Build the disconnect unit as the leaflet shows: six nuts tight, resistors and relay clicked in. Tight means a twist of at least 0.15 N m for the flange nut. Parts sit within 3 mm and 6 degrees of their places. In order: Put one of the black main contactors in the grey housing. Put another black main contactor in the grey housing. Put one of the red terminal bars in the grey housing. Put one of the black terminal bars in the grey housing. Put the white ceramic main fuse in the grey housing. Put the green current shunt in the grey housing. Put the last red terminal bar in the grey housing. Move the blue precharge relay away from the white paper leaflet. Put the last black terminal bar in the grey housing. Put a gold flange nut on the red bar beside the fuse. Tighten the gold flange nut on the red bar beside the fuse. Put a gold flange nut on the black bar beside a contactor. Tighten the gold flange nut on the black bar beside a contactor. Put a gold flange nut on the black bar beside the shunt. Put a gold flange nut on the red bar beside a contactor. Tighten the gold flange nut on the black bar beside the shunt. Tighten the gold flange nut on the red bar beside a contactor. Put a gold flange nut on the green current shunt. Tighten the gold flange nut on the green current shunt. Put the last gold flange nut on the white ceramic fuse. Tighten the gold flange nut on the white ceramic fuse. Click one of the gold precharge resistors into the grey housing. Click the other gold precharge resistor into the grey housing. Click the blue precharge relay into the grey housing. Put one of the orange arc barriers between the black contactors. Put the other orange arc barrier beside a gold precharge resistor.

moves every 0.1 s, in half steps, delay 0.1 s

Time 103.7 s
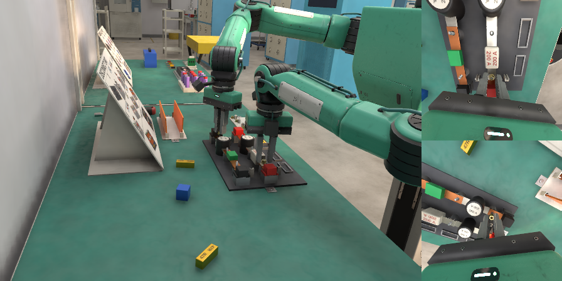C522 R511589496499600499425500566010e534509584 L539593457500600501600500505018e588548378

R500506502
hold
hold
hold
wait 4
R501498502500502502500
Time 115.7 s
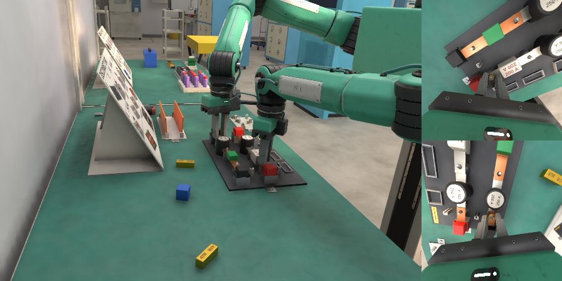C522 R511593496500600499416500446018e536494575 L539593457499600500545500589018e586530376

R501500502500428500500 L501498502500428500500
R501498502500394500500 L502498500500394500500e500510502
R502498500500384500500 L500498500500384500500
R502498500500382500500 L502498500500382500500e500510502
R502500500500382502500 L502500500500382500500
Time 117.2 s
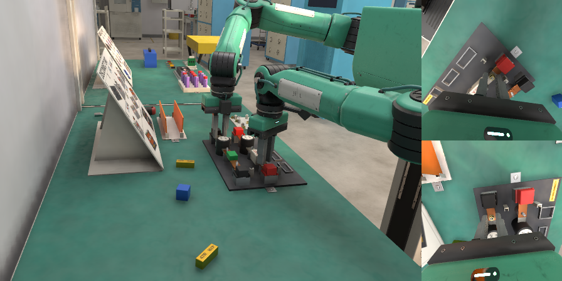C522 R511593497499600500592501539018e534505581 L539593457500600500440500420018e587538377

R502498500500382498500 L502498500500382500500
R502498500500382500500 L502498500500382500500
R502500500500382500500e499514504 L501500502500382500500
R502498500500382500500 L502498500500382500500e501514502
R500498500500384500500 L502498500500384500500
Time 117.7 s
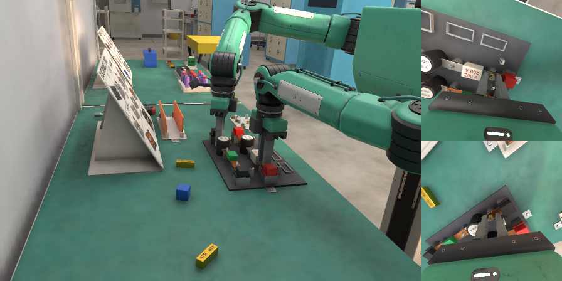C522 R511593496499600499508501600018e534509583 L539593457500600500543500410018e587542377

R502498500500382500500 L502498500500382502500
R502498500500382500500e499508498 L501500502500382502500e501518504
R502498500500382500500 L502498500500382500500
R502498500500410500500 L502498500500410500500
R501498502500454500500 L502498500500454500500
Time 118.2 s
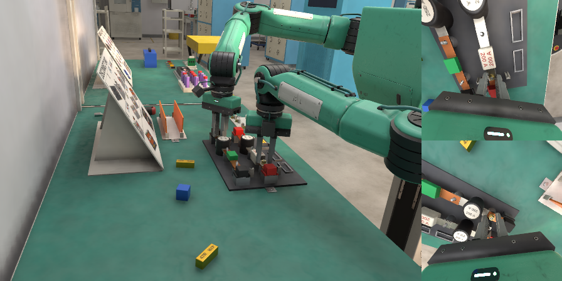C522 R511593496499600499417500555018e534511583 L539593457500600500600500494018e588546378

hold
hold
hold
R502500499500502500482 L502498500500502500482
hold
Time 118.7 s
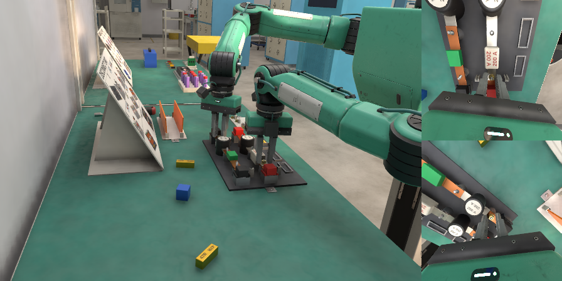C522 R510593497500600499411500545018e534512584 L539593457500600500600500506016e588548378

R502498500
hold
R502498500500526500500 L502498500500526500500
R502498500500572500500 L502498500500572500500e499488496
R501498502502604500500 L502498500500604500500
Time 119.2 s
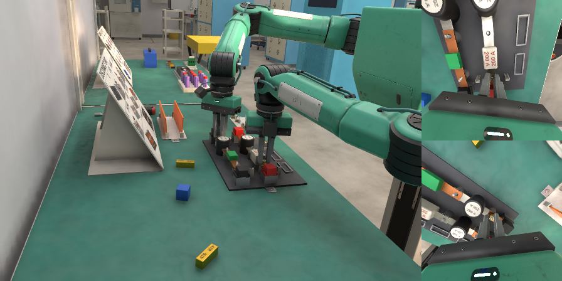C522 R511593496500600499418500558010e534512584 L539593457500600500600500491009e588547378

R501498502502616500500e500490492 L502498500500616500500e497480497
R501498502500618500500 L502498500500618500500
R501498502500618502500 L502498500500618500500
R501498502500618500500e500490492 L502498500500618500500e496482499
R501498502500618500500 L501498502500618500500
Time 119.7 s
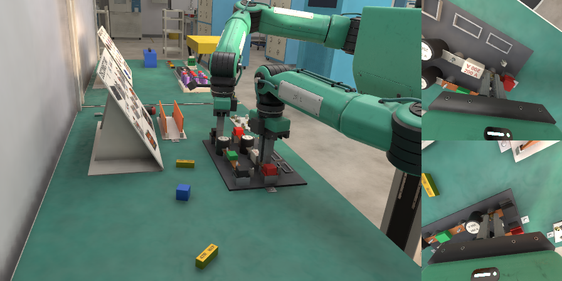C522 R511593496499600500512501599010e534510583 L539593457500600500539500408009e588543377

R501498502500616500500 L501500502500616500500
R501498502500618500500 L501500502500618500500
R501498502500618500500e500490490 L501500502500618500500e496484499
R501498502502616500500 L501500502500616500500
R501498502502616500500 L501500502500616500500
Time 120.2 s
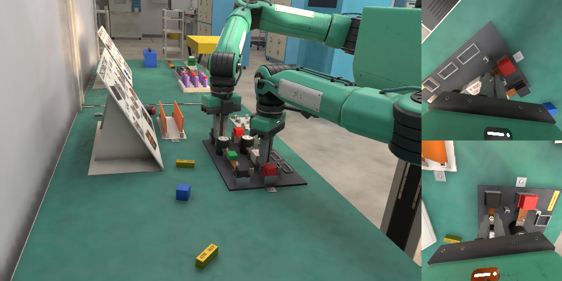C522 R511593496499600500593501536010e534507581 L539593457500600500437500422009e587538376

R501498502500618500500 L501500502500618500500
R501498502500618500500e500488490 L501500504500618500500e496486501
R501498502500620500500 L501500504500620500500
R501498502502618500500 L503500505500618500500
R501498502500618500500 L503500505500618500500
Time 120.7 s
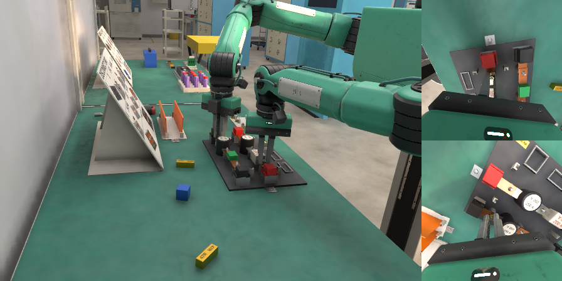C522 R511593496500600500574500433010e534503580 L539593456500600500402500520009e586535376

R501498502500618500500e501484488 L503500503500618500500e498488501
R501498502502616500500 L503500503500616500500
R501498502502616500500 L503500503500616500500
R501498502500616500500 L503500503500618500500
R501498502500618500500e503482486 L503500503500620500500e498490501
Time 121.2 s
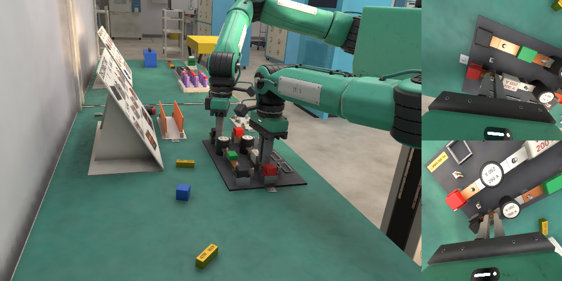C522 R511593496500600499475500403010e535499578 L539594457499600500473500596009e586532376

R501498502502616500500 L503500503500616500500
R501498502502590500500 L503500503500590500500
R501498502502544500500 L504500501500544498500
hold
R501498502500502500500
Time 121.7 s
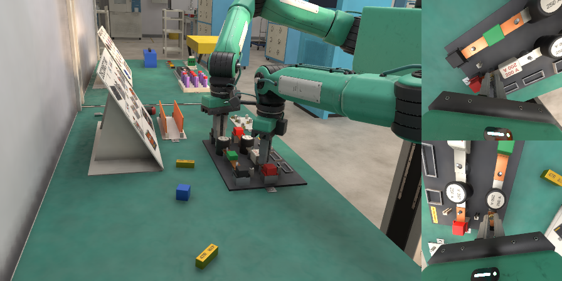C522 R511593496500600499416500445010e536495576 L539594457499600501545500589009e586530376

L504500501500500500500
hold
R501498502500498500510 L504500501498500500510
R501498502500498500508 L504500501498500500509
hold
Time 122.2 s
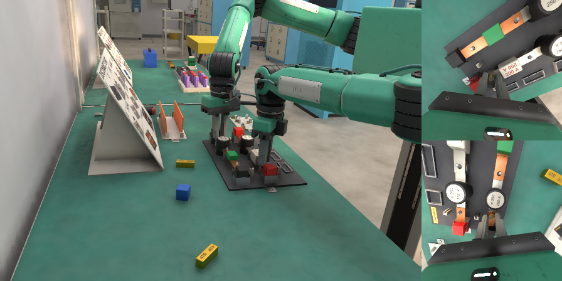C522 R511593497500600499416500446020e536495576 L539594457500600500546500589019e586530376

hold
R502498499500474500500 L502498500500472500500
R502498499500428500500 L502498500500426500500e500504500
R502500500500396500500 L502498500500396500500
R501500502500386500500 L500498502500386500500
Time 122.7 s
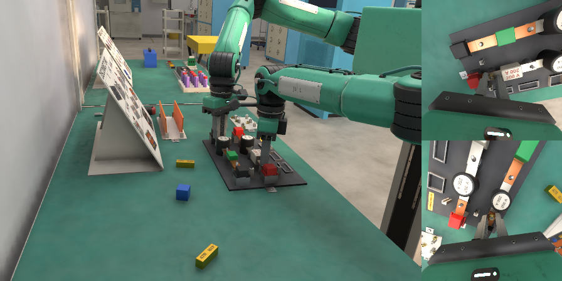C522 R511593496501600499440500420018e535496576 L539594457500600500512500599018e586530376

R501498502500384502500e497520505 L502498500500384500500e502510500
R502498500500384502500 L502498500500384500500
R502498500500382500500 L502498500500382500500
R502500500500382500500 L502500500500382500500e499512504
R502498500500382500500 L500498500500382500500
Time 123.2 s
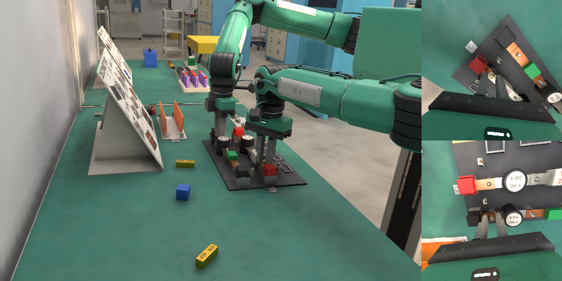C522 R510594497500600500543500410018e534501579 L539594457500600500418500557018e586533376

R502498500500382500500e498514501 L502498500500382500500
R502498500500382500500 L504498501500380500500
R502498500500382500500 L502498500500382500500e499512504
R502498500500382500500 L501498502500382500500
R502498500500382500500e498512500 L501500502500382500500
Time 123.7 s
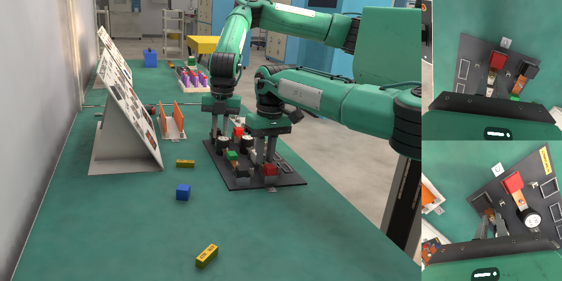C522 R511593497499600501600501496018e534505580 L539594457500600501411500454018e587536376

R501500502500382500500 L502500500500382500500
R502498500500382500500 L502498500500382500500e502512500
R502498500500382498500 L502498500500382500500
R502498500500382500500 L502498500500382500500
R502500500500382500500e498510501 L502498500500382500500e501516502
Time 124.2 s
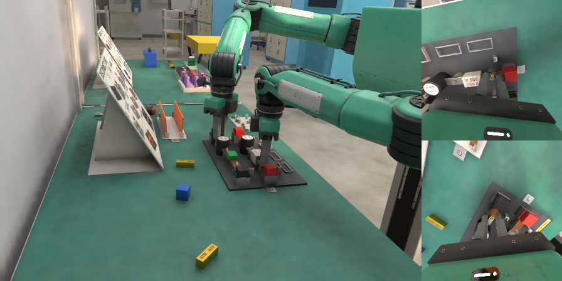C522 R510593497499600500550500587018e534508582 L539594457500600500501500400018e587540377

R502498500500382500500 L502498500500384500500
R500498500500382500500 L502498500500382500500
R502498500500382500500 L502500500500382500500e501518504
R502498500500382500500e499510498 L500498502500382502500
R502498500500384500500 L502498500500382502500
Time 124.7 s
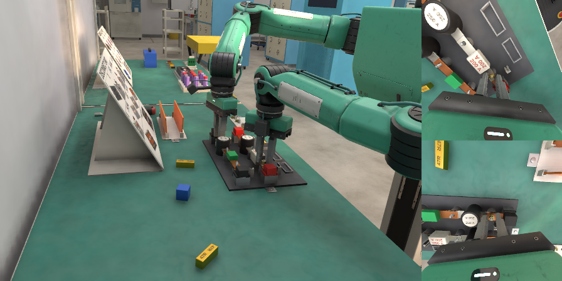C522 R510593496499600499446500584018e534511583 L539594457500600500589500454018e588545377

R502498500500410500500 L504498501502408500500
R502500500500456500500 L502498500502456500500
R502498500500488500500
hold
hold
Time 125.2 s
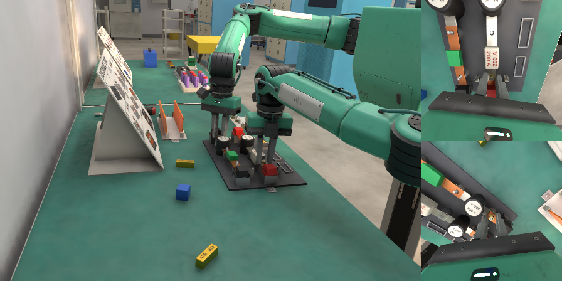C522 R510594497500600499411500545018e534512584 L539594457500600501600500506018e589548378

R502498500500500500482 L502498500500500500482
hold
hold
hold
R500498500500526500500 L502500500500526500500
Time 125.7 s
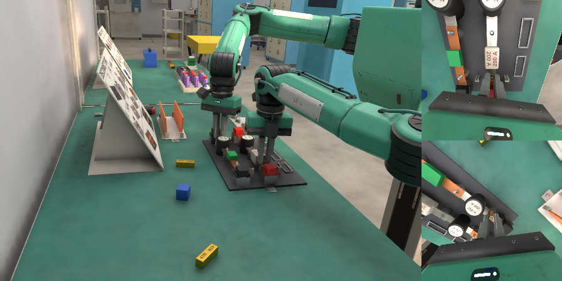C522 R511593497500600499411500545010e534512584 L539594457499600501600500506009e589548378

R500498500500574500500e500492492 L502500500500572500500e497484497
R500498500500606502500 L502500500498606500500
R500498500501618502500 L502500500498616500500
R500498502500618500500 L502500500500618500500
R500498502500618500500e499492494 L502500500500618500500e496482499
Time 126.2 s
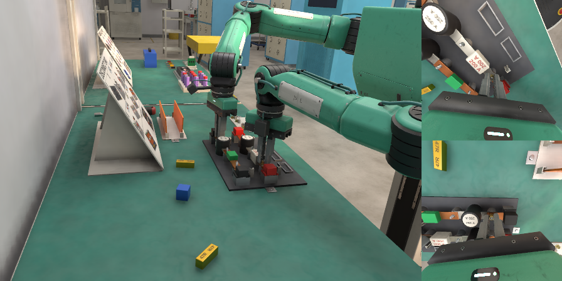C522 R511594496499600500469500595010e534510583 L539594457500600500575500433009e588544377

R500498502500618500500 L501500502500616500500
R500498502500618502500 L501500502500616500500
R500498502501618502500e500492492 L501500502500618500500
R500498502500618500500 L501500502500618500500
R500498502500618500500e500488492 L501500502500616500500e494480501
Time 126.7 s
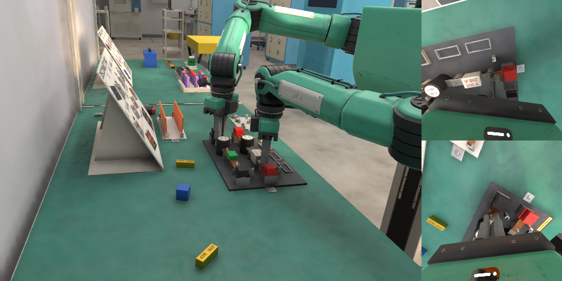C522 R511594496499600500570501572010e534508582 L539594457500600501475500403009e587540377

R501498504500618500500 L501500502500616500500
R501498504502618500500 L501500502500616500500
R501498504502618500500 L501500502500618500500
R501498504502618500500e500488490 L501500502500618502500
R501498504502618500500 L501500502500618502500
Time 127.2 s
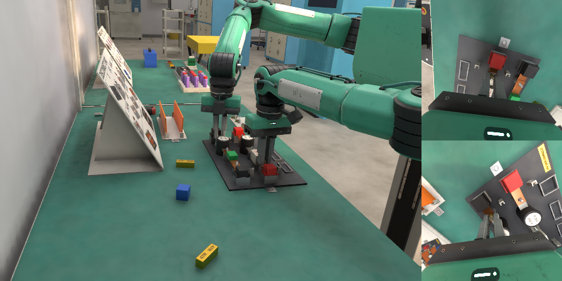C522 R511594496500600500596500472010e534506581 L539594456500600500403500477009e587536376

R501498502502618500500 L501500502500618500500
R503498503502620500500e500486490 L503500503500618500500e493486504
R503498503500618500500 L503500503500616500500
R503498503500618500500 L503500503500618500500
R503498503502618500500e502482484 L503500503500618500500
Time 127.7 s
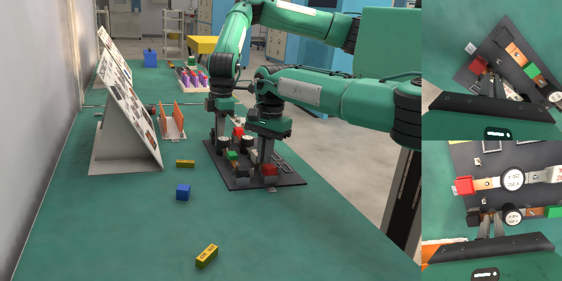C522 R510594496500600500519499402010e534502579 L539594457500600500434500576009e586533376

R503498503502618500500 L503500503500618500500
R503498503502616500500 L503500503500616500500e495490505
R503498503500616500500 L503500503500618500500
R502498500500592500500 L503500503500594500500
R502498500500546500500 L501500502500548500500
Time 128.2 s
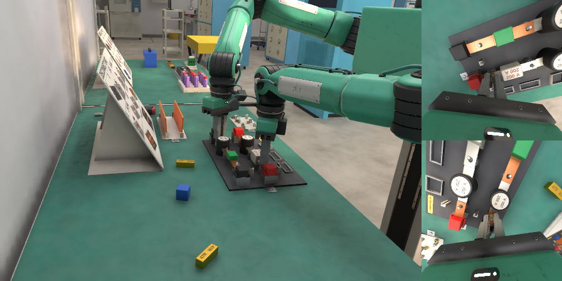C522 R510594496500600499423499437010e535496577 L539594457500600500534500594011e585530376

hold
hold
R502498500500500500510 L501498502502500500510
R502498500500500500508 L501498502502500500508
hold
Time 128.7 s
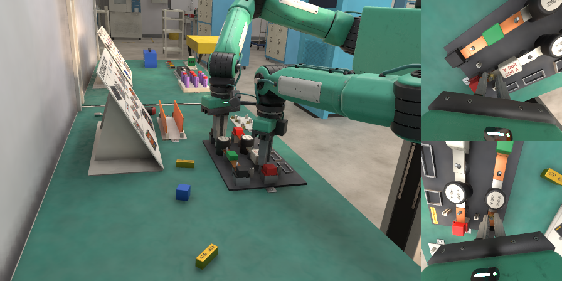C522 R511594496500600499416500446020e535496576 L539594457500600500546500589021e586530376

hold
R502498500500490500500 L502496500
R502498500500450500500 L502478500500498500500
R501500502500408500500e495518503 L504458499500490500500
R501500502500388500500 L514450493500460500500
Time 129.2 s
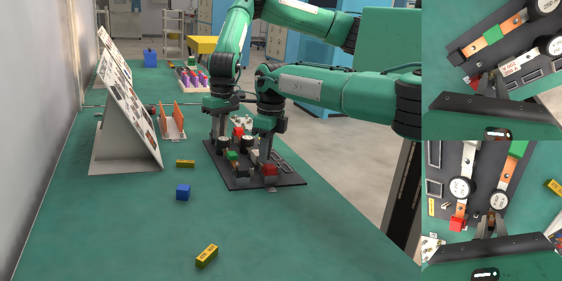C522 R511594496500600499432500427018e535496576 L539591457500600501544500590019e586529376

R504498501500384500500 L526454488498428500500e511480486
R504498501500382500500 L532468485498408500500e517482479
R502498500500382500500 L535484483500400500500
R501500502500384500500 L535492483500400500500
R500498500500384500500e497516503 L535492482500400500500
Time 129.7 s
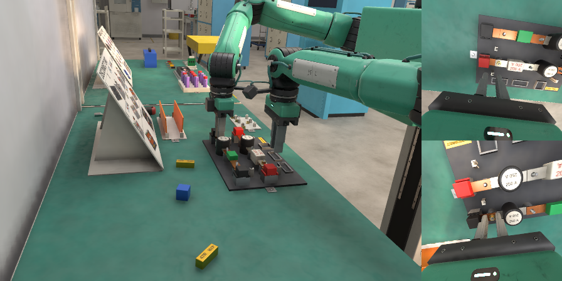C522 R511594497500600500533500405018e534501579 L546583453499600500473500596019e590525371

R502498500500382500500 L535492483500398500500
R502498500498382500500 L535492483500400500500e520500484
R501500502498382500500 L535494483500400498500e520496484
R501498502500384500500e498514500 L535494483500400498500
R502500500500382500500 L535492483500398500500
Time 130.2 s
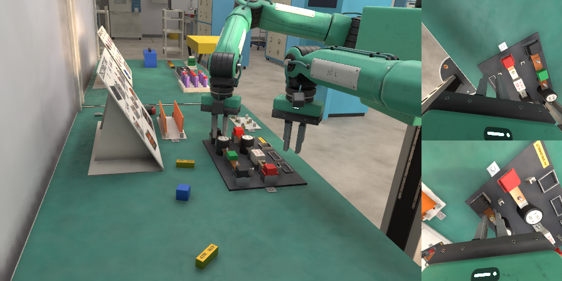C522 R511594497500600500599500485018e534505581 L555581448500600500407500536019e596524366

R502498499500382500500 L533490483498400500500
R502500500500382500500e499512504 L533494483500406498500
R500498500500382500500 L530494486500416500500
R502498500500382500500 L523496491500438500500
R501498502500382500500e499512504 L514496495500462500500
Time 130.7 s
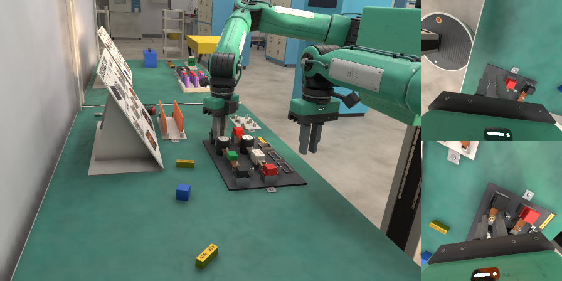C522 R510594496499600500559501581018e534508582 L563580444500600500411500454019e603525360

R501498502500382500500 L507498497500482500500
R502498500500382500500
R502500500500384500500e499510498
R501498502500384500500 L501498502
R501498502500382500500
